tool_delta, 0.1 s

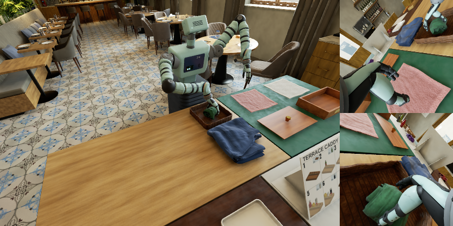R 277 801 1016, -6 100 7, 72 9 -69, 81, tips 13 -8 104, 18 87 105, 3 86 105. L 584 672 1266, 0 100 0, -12 0 99, 48, tips 12 -9 105, 18 -70 105, 4 -70 105. Base. Camera 853, -4 62 78, 100 6 0

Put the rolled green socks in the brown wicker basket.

R500499481498500501500t500498500i500502500m500502500 L500500500500500500501t500500500i500499500m500500500 B500500500
